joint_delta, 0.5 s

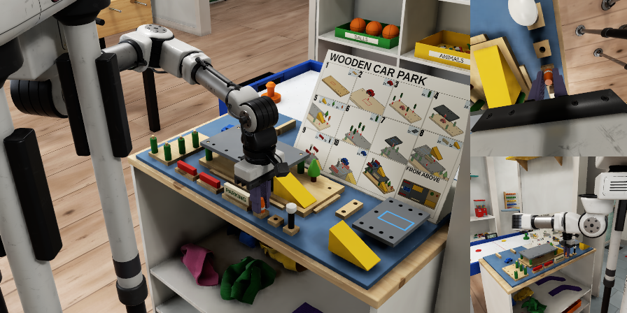R joints 9 86 104 122 -79 -80 -6, 376 -376 40, 1 0 -100, -81 59 0, 17. Torso joints 666. Base. Camera -668 -538 757, 85 18 -49, 18 -98 -4

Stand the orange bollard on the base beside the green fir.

R497530434501439461513483
